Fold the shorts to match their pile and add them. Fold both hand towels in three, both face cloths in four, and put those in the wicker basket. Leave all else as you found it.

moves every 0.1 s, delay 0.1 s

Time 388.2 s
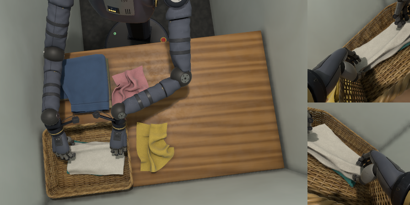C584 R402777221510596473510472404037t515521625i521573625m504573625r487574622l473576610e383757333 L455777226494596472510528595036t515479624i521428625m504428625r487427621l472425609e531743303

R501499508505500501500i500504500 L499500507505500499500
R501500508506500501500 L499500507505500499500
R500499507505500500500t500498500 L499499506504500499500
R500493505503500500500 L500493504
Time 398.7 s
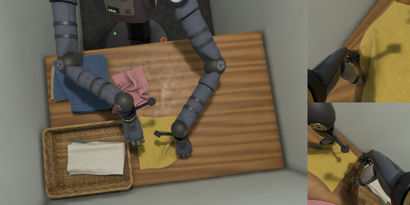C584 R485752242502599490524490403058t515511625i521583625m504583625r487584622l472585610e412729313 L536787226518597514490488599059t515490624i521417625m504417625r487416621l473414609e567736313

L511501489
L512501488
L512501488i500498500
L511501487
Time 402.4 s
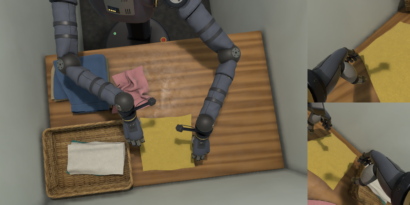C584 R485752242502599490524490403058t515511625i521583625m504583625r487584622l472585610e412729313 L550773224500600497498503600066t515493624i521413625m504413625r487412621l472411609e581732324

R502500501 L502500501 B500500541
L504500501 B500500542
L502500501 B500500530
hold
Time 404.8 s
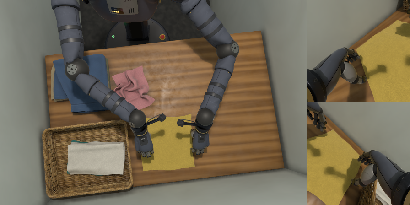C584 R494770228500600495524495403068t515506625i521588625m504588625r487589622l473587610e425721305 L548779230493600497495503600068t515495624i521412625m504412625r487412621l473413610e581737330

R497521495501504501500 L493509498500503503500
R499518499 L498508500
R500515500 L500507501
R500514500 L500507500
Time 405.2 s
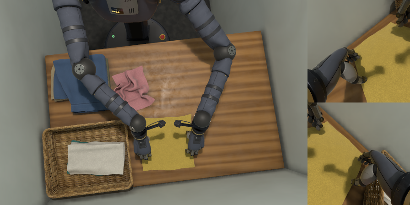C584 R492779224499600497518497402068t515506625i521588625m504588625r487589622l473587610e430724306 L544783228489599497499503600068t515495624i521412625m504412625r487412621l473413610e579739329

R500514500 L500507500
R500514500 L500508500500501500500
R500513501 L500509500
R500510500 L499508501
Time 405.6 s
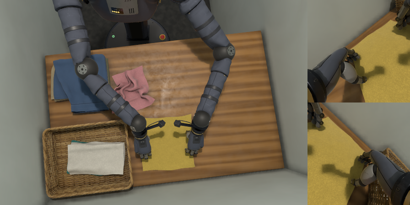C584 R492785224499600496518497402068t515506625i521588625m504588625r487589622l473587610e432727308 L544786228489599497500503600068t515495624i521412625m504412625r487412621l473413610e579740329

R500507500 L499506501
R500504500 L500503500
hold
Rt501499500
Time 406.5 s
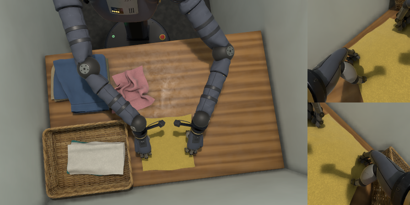C584 R492788225499600496518497402064t515508624i521586625m504587625r487585622l473585610e433729308 L543788229489599497500503600064t515492624i521415625m504413625r487416621l473417611e578741329

Ri500489500m500493500r500495500l500496499 Lt501483498i500510499m500507499r500505500l500503498
Rt501509499i500492499m500492500r500491500l500492500 Lt500491499m500507500r500507500l500505499
Rt500502500r500491500 L500501500499500500500t500497500i500504500m500506501r500508500l500507500
Rt499496501i500499500m500497500r500496500l500497500 L500501500t499503501i500500501m500503501r500503500l500502500
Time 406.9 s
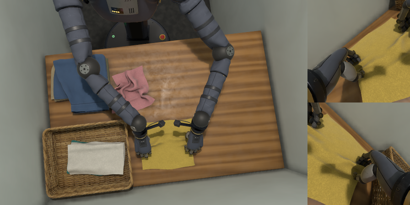C584 R492788224499600496518497402033t516527623i521573625m504578625r487577622l472579609e433729308 L543788229489599497500503600037t516475623i521426624m504420624r487422621l473421609e578741329

Rt499491501i500504500m500501500r500502500l500502500 Lt499507501i500497501r500499500l500498500
Rt499488502i500507501m500503501r500506500l500505500 Lt499510501i500495500m500499500r500495500l500495500
Rt499490501i500504500m500500501r500503500l500502500 Lt499507501i500498500m500502500r500498500l500499500
Rt499492501i500501501 Lt500506501
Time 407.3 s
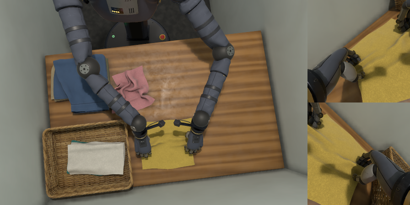C584 R492788224499600496518496402042t515521624i521577625m504578625r487578622l472580609e433729308 L543788228489599496500504600043t515480624i521423625m504422625r487422621l473419609e578741330

R500502500499500500500t500498500i500497500m500496500r500496500l500496500 Lt500501500i500503500m500504500r500504500l500504500
Rt501511499i500496500m500498499r500494500l500495500 Lt501487498i500506499r500506500l500505500
Rt502524495i500490498m500495498 Lt502472493i500513498m500506499
Rt504538487i500482496m500491497l500497500 L500502500499499500500t504458484i499520495m500510497r500504500l500503500
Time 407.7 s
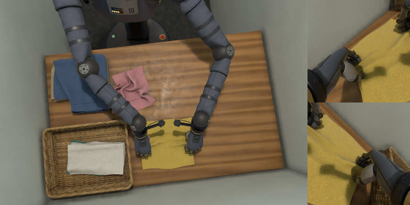C584 R492788225499600495518496402038t515522624i521574625m504575625r487574622l472576609e433729308 L543788229489599496500504600036t515477624i521427625m504425625r487426622l473424609e578741329

R500502500t505540482i499478494m500488497r500497500l500496500 Lt504463482i499521494m500513496r500504500l500504500
R500500500499500499500t503527487i499482495m500488498r500495500l500494500 Lt503478489i499516495m500512497r500506500l500507500
Rt502515493r500493500l500493500 L501500501t501488495i500514496m500507499r500507500l500507500
R499500500t501512495i500486496r500493500l500494500 L501500501499500500500t501491497i500513497m500505500r500506500l500506500
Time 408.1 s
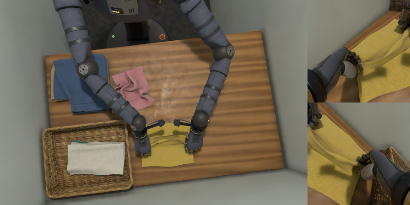C584 R492789225499600495518495402001t517549617i520564624m504566623r487569622l472571609e432729308 L543789228489599495499505600001t518451616i520436624m504435623r487431622l472430609e578741330

Rt501511495i500486496m500494499r500494500l500495500 Lt501489496i500515496m500506499r500505500l500505500
R500500500499500500500t501509497i500487497l500496500 L500501500t500490496r500504500l500504500
Rt501512495i499485496m500493499 L500501500499500500500t501487494i499516495m500507498r500504500l500503500
R499501500499500500500t503521488i499480493m501490497r500498500l500498500 Lt501483491i499519493m501509497l500503500
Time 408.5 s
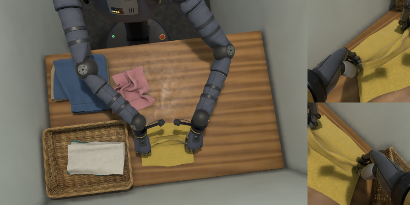C584 R492789225500600494518494402001t517548618i521564625m504564624r487563622l472565609e431730308 L543788228489599494499506600000t518451618i521436625m504436624r487437622l472436609e579742330

R500501500499500500500t503523486i499478491m501489496r500497500l500498500 L500501501499500500500t502480489i499521492m501509497
Rt503525485i500477491l500498500 Lt503477487i500523491m501510496r500502500
R499501500499501500500m500489496 Lt503477486i500524491m500511496l500501500
Lt503477486r500502500l500501500
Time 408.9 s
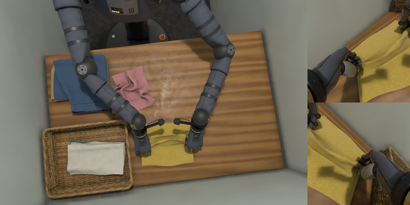C584 R492789225500600492518493402000t518549618i522564625m505563624r487560622l472562609e430730308 L543788229489599492499508600000t519450618i522436625m504437624r487440622l472438609e579742331

Rt502525484i497476490r500498500l500499500 Lt502476485i497525490m500512496r500502500l500502500
Ri497475490m500488495l500498500 Li497525490r500503500l500502500
Lt502475484i498526489m501511496l500502500
Li500527489l500502500
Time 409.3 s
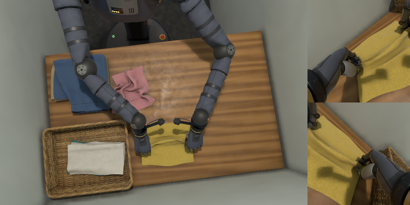C584 R492789225500600492517492402000t517549619i521565625m504563625r487559622l472561609e430730308 L543788229489599492499508600000t520449618i522436626m503440624r487442622l472440609e579742331

Rt503526484 Lt500475484m501510496r500502500
Lm501509496l500502500
Rr500499500 Lt497474484i490524490m500509497r500502500
Lt497473483i489524490m500508497
L499501499499500500500l500501500
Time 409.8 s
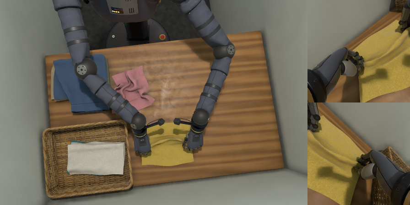C584 R492789225500600492517492402000t519549619i523565625m503563625r487559622l472560609e430730308 L544788229489599493499507600000t525449619i531438626m504444623r487445622l472443609e579742331

Rm501488495 Lt497473482i489525489m501508496r500502500l500502500
L500501500500500500500t496472482i489526489
Li491528488
Lt500477485i500531487
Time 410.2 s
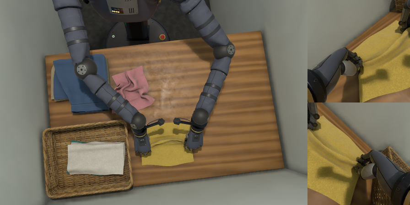C584 R492789225500600492517492402000t519549619i523565625m504563625r487558622l472560609e430730308 L543788229489599492499508600000t521445617i520435627m504446623r487446622l472445609e579742331

Lm501507497r500501500
Ll501501500
Li499533486
R500500500 Lt499478484
R500498500 L501500500
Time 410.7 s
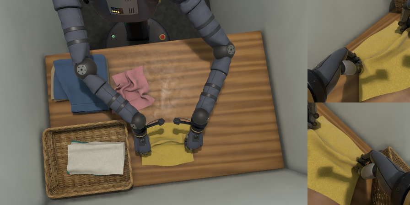C584 R492789225500600492517492402000t519549619i524565626m504563625r487558622l472560609e430730308 L543788229489599492499508600000t522443617i520434627m505449622r487448622l473446609e579742331

R500496499 L500497500
R500492499i496474490 L500493500m500504498
R500489500l500499500 L500489499r500501500
R500488501 L500487500
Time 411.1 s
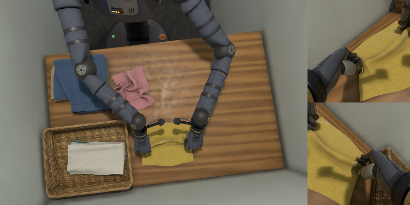C584 R492787224500600492517492402000t518549619i522565626m504562625r487558622l472560609e429729308 L544787229489599492499508600000t524443617i522435627m505451621r487448622l473446609e580742331

R499488500t505526483i503473489m501488495r500499499 L500488500
R499490500 L500490500t498477484l500501500
R499493500e497493498 L500493500
Rt502527483r500499500 L500496500
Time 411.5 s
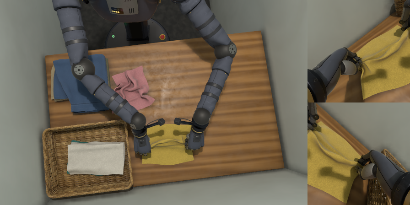C584 R492782225500600492517492402000t519549619i524565626m504562625r487558621l472559609e428727307 L544782229489599492499508600000t524443617i522435627m505452621r487449622l473446609e580740331

hold
hold
Rm500487495l500499500 Li497533486
R500499500 L500499500
R500495500498499499500i493474489 L500495500498500500500
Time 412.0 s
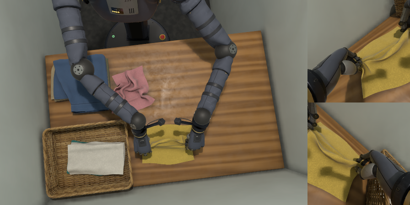C584 R492781225500600492517492402000t521549619i527564626m504562625r487557621l472559609e428726306 L544781229489599492499508600000t523443618i522435627m505452621r487449622l473447609e581740331

R500491500496499499500t500528482m501488494r500499500 L501491501496500500500
R500486501494500499500m501488494 L502486502494500500500
R500482501493500498500t500527483i490475490l500499500 L503482501493500500500
R500480501493500497500 L502481501493500500500
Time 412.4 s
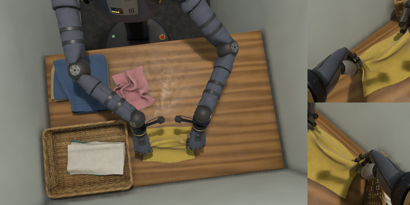C584 R492777224501599485518485403000t520551619i531562625m503559624r487556621l472558609e424725306 L544777228489598485499515599000t523443618i521435627m505453621r487449622l473447609e582739333

R500481500493500497500i488478491m501489495r500499500 L502481501492500500500
R500481500492500497500t501526483 L503481501491500500500
R500481501490500497500i488478491l501499500 L503481501490500500500i498533485e510496510
R500481501489499497500i492475489m502488495r500499500 L503481500489500500500
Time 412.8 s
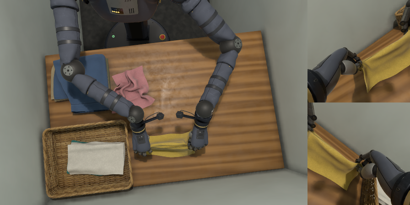C584 R493768224506596473517473405000t517553618i527562626m502559625r487555621l472557609e419724305 L545768228489596473499527596000t523443618i521435627m505453621r487449622l473447609e586738336

R500481500489499497500t504525483i494473488 L503481500488500500500m500503499
R500481499489500497500e491496499 L503481500489500500500
R500482499490500497500i498471488 L503482500489500500500
R500485500492500497500m503484493 L503485500491500500500r500501500
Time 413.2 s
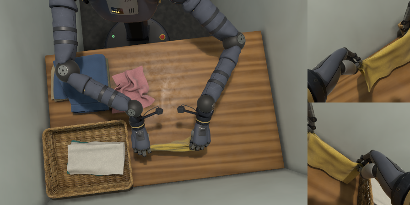C584 R494760224510590458516457411000t516554618i524564626m502562626r487554621l473556609e414723304 L546759228489590457500543590000t524442617i523435628m505454620r487449622l473447609e589738340

R500490500494500498500 L502490500494500500500t497477483i496534485l500501500
R500495500t504525483r500499500l500499500 L501494500
L501498500499500499500
hold
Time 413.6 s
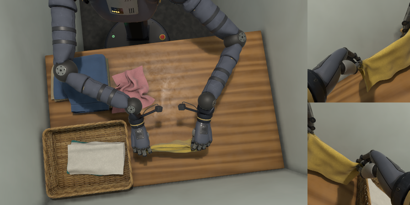C584 R494756223512587452515450415000t517553618i526563626m503562627r487554621l473556609e412723304 L547756227489586451500550587000t524442617i523435628m505455620r487450622l473448609e590738342

hold
hold
hold
hold
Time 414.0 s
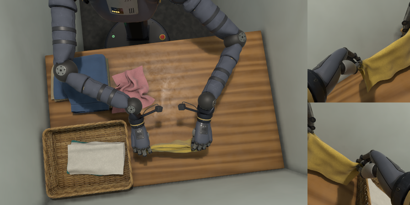C584 R494756223512587452515450414000t517553618i526563626m503562627r487553621l473555609e412723304 L547756227490586450500550587000t524442617i523435628m505455620r487450622l473448609e590738343

hold
hold
hold
hold
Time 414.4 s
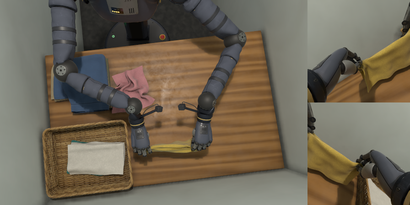C584 R494756223512587452515450414000t517553618i526563626m503562627r487553621l473555609e412723304 L547756227490586450500550587000t524442617i523435628m505455620r487450622l473448609e590738343

hold
hold
hold
hold
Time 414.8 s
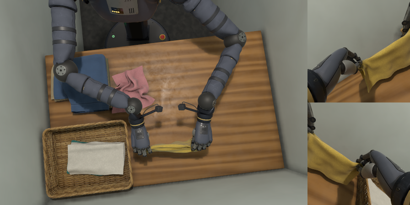C584 R494756223512587452515450414000t517553618i526563626m503562627r487553621l473555609e412723304 L547756227490586450500550587000t524442617i523435628m505455620r487450622l473448609e590738343

hold
hold
R499500500499500500500 L500501501
R499503500498500499500 L500504501498499500500
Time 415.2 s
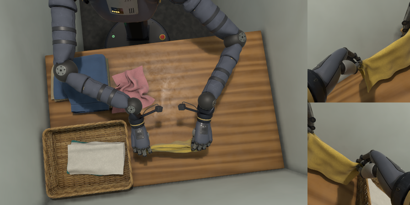C584 R494756223512587452515450415000t517553618i526563626m503562627r487553621l473555609e412723304 L547756227490586450500550587000t524442617i523435628m505455620r487450622l473448609e590738343

R499507501497500499500 L500507502497499500500
R499512503496500499500 L500511503496500500500
R499515505495500499500 L500515505494500499500
R499517507494500499500 L500517507494499499500
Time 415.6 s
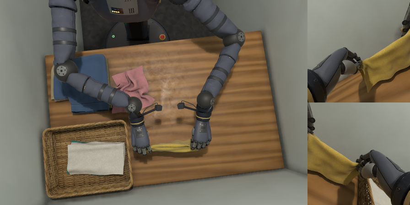C584 R494760224513584448515446417000t517553618i526563626m503562627r487553621l473555609e411726305 L547760228490584446500554584000t524442617i523435628m505455620r487450622l473448609e590741344

R498516508495500499500 L500516507495499499500
R498515509496500499500e495510503 L499514508496500499500
R498514510497500499500 L499513510497500499500t498478484
R500513512498500499500 L498512512498500500500t500480486
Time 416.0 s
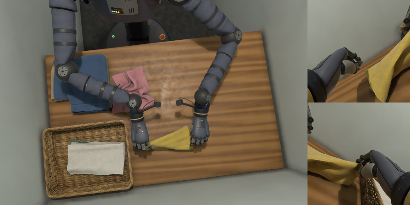C584 R493766227514580442514440421000t517554618i526563626m503562627r487553621l473555609e409732307 L547766231492580440500560580000t521440616i522437627m505455620r487450622l473448609e590747350

R499512513498500500500 L498512513498499500500
R499511513498500500500 L498512513t500480485l500499500
R498511513498500500500 L498511513498500500500t500478484i497533485m500501499
R498510513 L498510513498500500500
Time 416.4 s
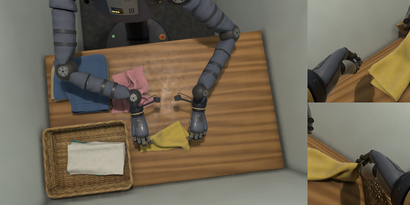C584 R493771232514578439514438423000t517554618i526563626m503562627r487553621l473555609e407737308 L546771237492578438500562579000t521440617i522437627m505455620r487450622l473448609e590752355

R499510514498500499500 L498511514498500499500t500481486i497531487m500500501e500507513
R499511514 L498510514t499488492i499527490m500498502
R498511514499500500500 L498511513499499500500t498496496i499522493m500496503
R498511513499500500500t504525483e496505503 L498511513498499500500t497503500i497517496m500494503
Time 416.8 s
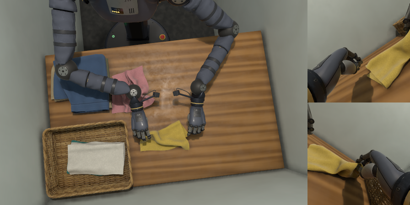C584 R492776238515577438513436424000t517554618i526563626m503562627r487553621l473555609e405741310 L545775242493577436500564577000t519441617i526438627m505455621r487450622l473447609e590755361

R499510513498500500500 L498511514t498511503i495506499m500493503
R499507510 L499507510t499515505i498502501m499492504
Lt499514504
Lt499514504m499491504
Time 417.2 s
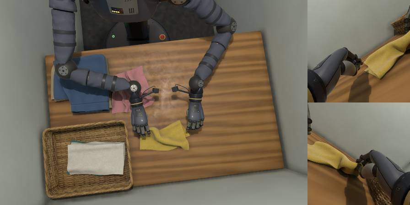C584 R492779243515575436513434426000t517554618i526563626m503562627r487553621l473555609e404744312 L545779247494575435500565576000t516445616i523441628m504455621r487450622l473447609e589758367

Lt498511503i500503499
R500500500
hold
R500497500 L502498501501501501500t500510502i500496501m500497501r500493500l500494500
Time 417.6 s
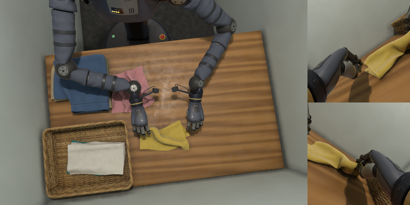C584 R492779243515576436513435426000t517554618i526563626m503562627r487553621l473555609e404744312 L545779247493576435500565576000t514457620i522445627m504446625r487450622l473447609e589758367

R501491499502501501500 L506496502502502502500t500508503
R502482497504502503500 L510492503504503504500t500511503i499493500m500493501r500492499l500491500
R503473496505502504500 L514488504507504506500t500506502i499496499r500493500l500494500
R503468496506502505500e506477490 L516485504508505508500t501507501i499493499m500492500r500492500l500492500
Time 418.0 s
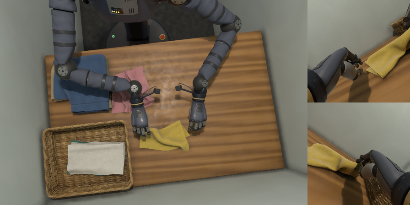C584 R492774242511578439514438423000t517554618i526563626m503562627r487553621l473555609e405741311 L548777248488578439499562579011t514466623i522440627m504441625r487442621l473440609e592754367

R503466497506502505500e508473489 L516484504508505508500
R503466497506502505500 L515485504508505507500t501506501i500493500m500493500r500493500l500493500
R503467497506502504500 L514485504508505506500l500495500
R503467498505503504500 L513485503507505507500t500505501i500496499m500495500r500494500l500494500
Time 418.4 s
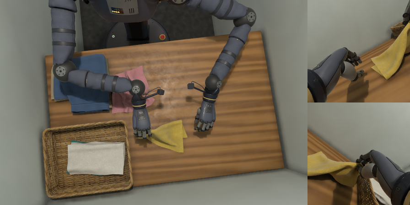C584 R493760241504584446515446417000t517554618i526563626m503562627r487553621l473555609e408731307 L554771250475583450499552586025t515473624i521433627m504434625r487434622l473432609e601736366

R502468498505503505500 L512486502507504508500
R503469499505503506500e512475495 L511487502507503509500t500504500i500497499m500496500r500496500l500496500
R503471499505503507500e516473495 L510488502507502509500
R503472499505503507500 L509489501507502510500t500503500i500497500m500497500r500497500l500497500
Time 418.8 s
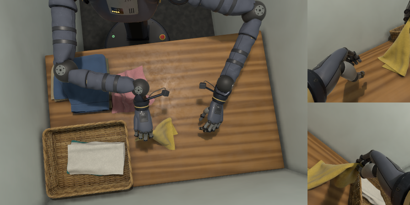C584 R494747240495588452515454413000t517553618i526563626m503562627r487553621l473555609e412722304 L559765251463584460499543590033t515477624i521429625m504429626r487428622l473426609e605722365

R503471499505503507500t504526483 L509488501508502510500t500503500i500497500m500498500
R504468499505503507500e519468499 L509487501508503510500t500504500i500496500m500497500r500496500l500497500
R505467500505503507500e518459501 L507486501507503511500
R504466500505503507500e520457503 L507487501507503511500t500503500i500497500m501497500r500497500l500497500
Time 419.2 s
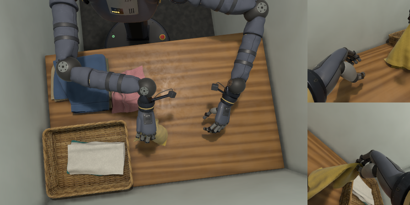C584 R495734240484590460516462409000t517554619i526563627m503562627r487553621l473555609e420710303 L562760252450581471496532595041t515481624i521425625m503426626r487425622l473423609e606718366

R503467500505504507500m502484492e519464506 L507487501507502510500r500498500
R504466500504503506500e521469507 L507487501507502509500t500503500i500497500m500497500r500497500l500497500
R504467500504503506500e522472509 L507486500507502509500
R504468500504503506500e523472511 L507487501506503509500m500497500r500498500l500497500
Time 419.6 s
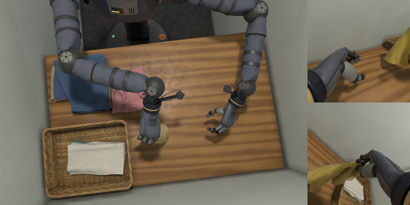C584 R497720240473591467515470406000t517554619i526563627m504562627r487553621l473555609e428694305 L565754253437576481496521598046t514484624i521422625m504423626r487422622l472420609e605718364

R503474501503502505500m501483492e520479509 L506489501505502507500t501502500
R502481501502501503500t504526482e515487506 L504493500504501505500l500499500
R501490500501501502500
hold
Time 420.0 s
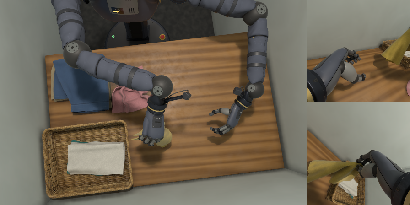C584 R498710241466590472514476404000t517554619i526563627m504562627r487553621l473555609e436686309 L567750253430570487496514599050t515486624i521421625m504420626r487420622l472418609e605719363

R499500500500500500500
hold
L500499501
hold
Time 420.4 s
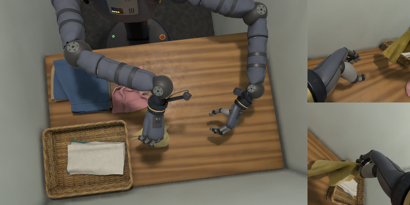C584 R497710241466590472514476404000t517554619i526563627m504562627r487553621l473555609e437685310 L567750253430570487496514599050t515486624i521421625m504420626r487420622l472418609e605719362

hold
hold
hold
hold
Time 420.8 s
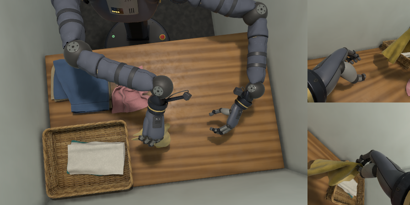C584 R498710241466590472514476404000t517554619i526563627m504562627r487553621l473555609e437685310 L567750253430570487496514599050t515486624i521421625m504420626r487420622l472418609e605719362

hold
hold
hold
hold
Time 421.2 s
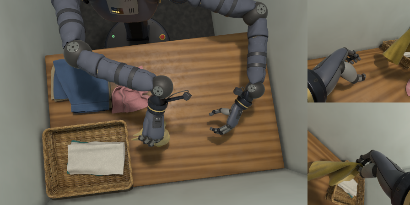C584 R497710241466590472514476404000t517554619i526563627m504562627r487553621l473555609e437685310 L567750253430570487496514599050t515486624i521421625m504420626r487420622l472418609e605719362

hold
hold
hold
hold
